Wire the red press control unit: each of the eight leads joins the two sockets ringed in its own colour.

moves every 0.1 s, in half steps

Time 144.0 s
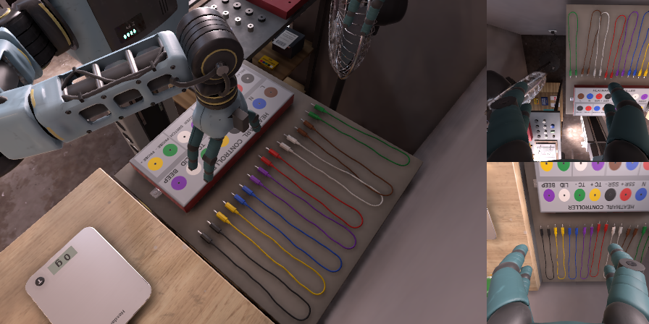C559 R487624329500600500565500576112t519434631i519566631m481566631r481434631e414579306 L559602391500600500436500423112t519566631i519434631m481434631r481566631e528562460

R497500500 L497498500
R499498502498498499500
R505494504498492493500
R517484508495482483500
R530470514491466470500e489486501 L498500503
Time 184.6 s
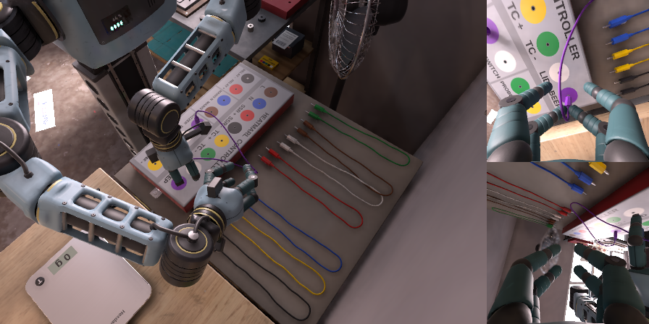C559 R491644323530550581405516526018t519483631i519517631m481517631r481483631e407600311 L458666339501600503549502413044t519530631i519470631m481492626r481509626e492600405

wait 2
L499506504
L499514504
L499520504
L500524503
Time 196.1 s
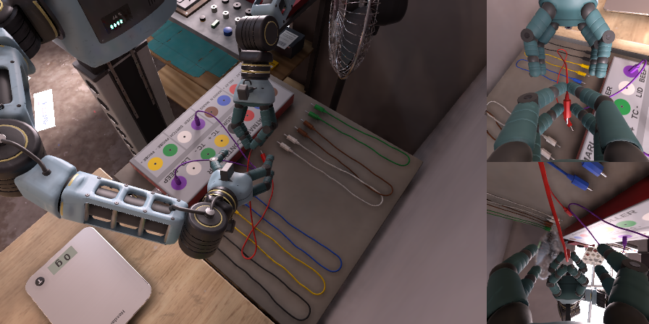C559 R495653334530550581405516526085t519449631i519550631m481550631r481450631e408602312 L499651348493573432405515526000t519505631i519492631m481487631r481511631e529595455

R511518534
R517528547t500509500r500505500
R518528545r500504500
R512518533t500503500i500495500m500495500r500507500 Li500503498
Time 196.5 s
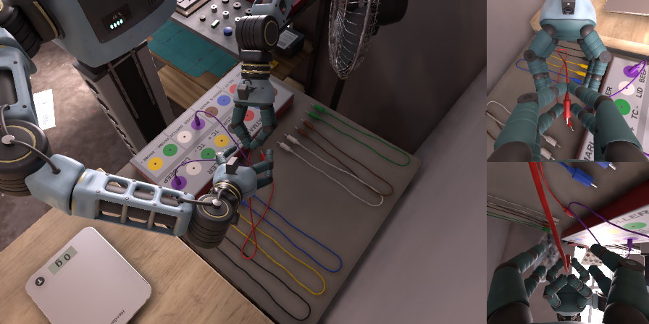C559 R498657340530550581405516526064t519460632i519540631m481540631r481458631e410604313 L499651348493573432405515526000t519505631i519492631m481487631r481511631e529595455

R507508521t500511498i500483498m500483498r500520498
Rt500504499i500493499m500493499r500507499 Lt500499498
Rt500497500i500504500m500504500r500496500 Lt500499499
hold
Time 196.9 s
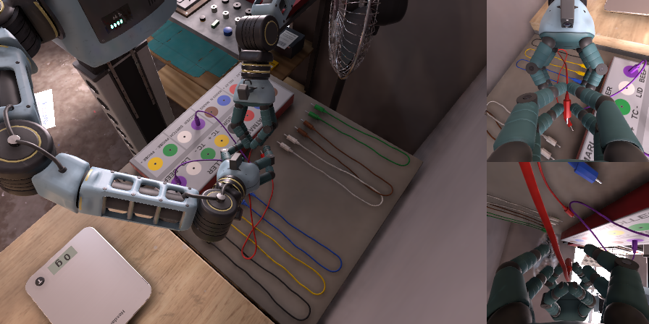C559 R499658342530550581405516526048t519466630i519530630m481531631r481470630e411605313 L499651348493573432405515526000t519505630i519492630m481487631r481511631e529595455

hold
hold
Lt500498499
R497500500
Li500504499
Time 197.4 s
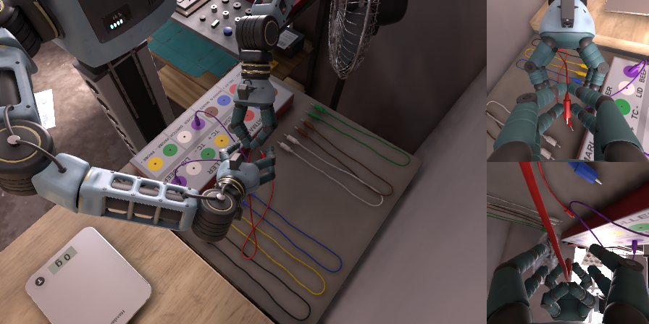C559 R499658342530550581405516526062t519461631i519539631m481539631r481462631e411605313 L499651348493573432405515526000t519505630i519492630m481487631r481511631e529595455

R498500499
hold
R499498502
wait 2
R498498503
R498496503
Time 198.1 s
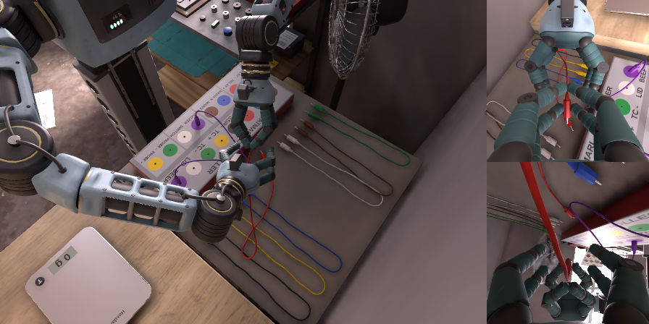C559 R499658342530550581405516526062t519461631i519539631m481539631r481462631e411605313 L499651348493573432405515526000t519505630i519492630m481487631r481511631e529595455

hold
hold
hold
Rt500509500i500493500m500492500r500509500
Ri500491500m500486501r500513502
